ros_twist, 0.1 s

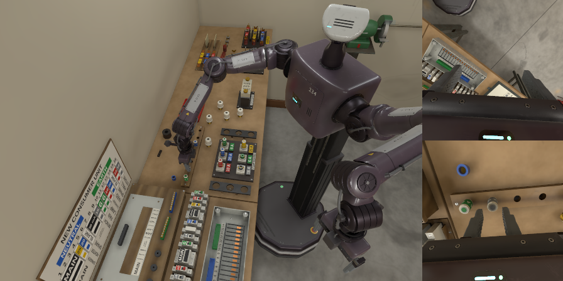R 578 -215 78, -1 0 -100, -59 -81 0, 34. L 404 482 470, 0 0 -100, 0 100 0, 110. Base. Camera 771 594 1249, -24 -59 -77, -90 43 -5

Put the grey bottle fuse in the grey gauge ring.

right_twist: {linear: {x: 0.002, y: -0.003, z: -0.009}, angular: {x: 0.00, y: 0.00, z: 0.00}}
right_gripper: {position: 0.034}
left_twist: {linear: {x: -0.004, y: 0.001, z: 0.001}, angular: {x: 0.00, y: 0.00, z: 0.00}}
left_gripper: {position: 0.110}
cmd_vel: {linear: {x: 0.000, y: 0.000}, angular: {z: 0.00}}
